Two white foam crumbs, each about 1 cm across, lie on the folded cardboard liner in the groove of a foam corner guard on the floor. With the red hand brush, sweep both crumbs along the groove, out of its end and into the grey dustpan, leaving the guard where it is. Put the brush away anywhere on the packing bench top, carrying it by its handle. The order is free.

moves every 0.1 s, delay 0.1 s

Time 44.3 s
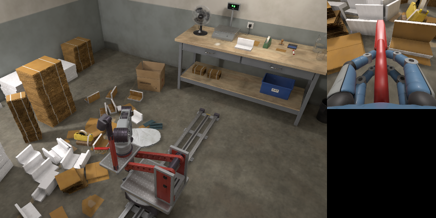C537 R356999729415553503503500600015t519484646i518515646m482504645r482495646e410881738

R507475506500516501500i498458471
R507483510500515501500i498458471
R506489510500513501500i498458471
R505494508500509501500i498458471
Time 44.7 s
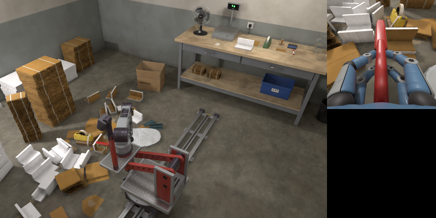C537 R360997731418553522526500597015t519484646i518515646m482504645r482495646e411872739

R502497504i498458471
Ri499458471
R500500500501500501500i499458471
Ri499458471
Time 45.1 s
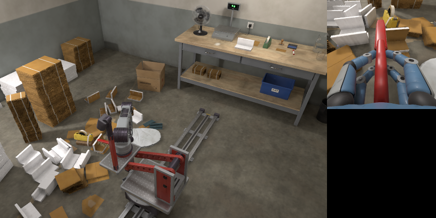C537 R361995734420553528534500594015t519484646i518515646m482504645r482495646e411871739

Ri499458471
R498499501500502501500i499458471
R496499502500505501500i499458471
R493499504500510501500i499458471
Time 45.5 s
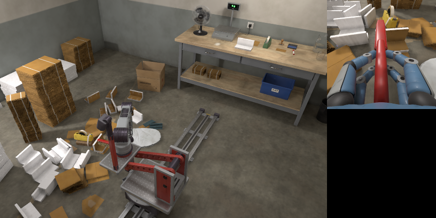C537 R361995734420552530535500594015t519484646i518515646m482504645r482495646e411871739

R489499506500515501500i499458471
R486499508500518500500i499458471
R486499508501520500500i499458471
R486499509501520500500i499458471
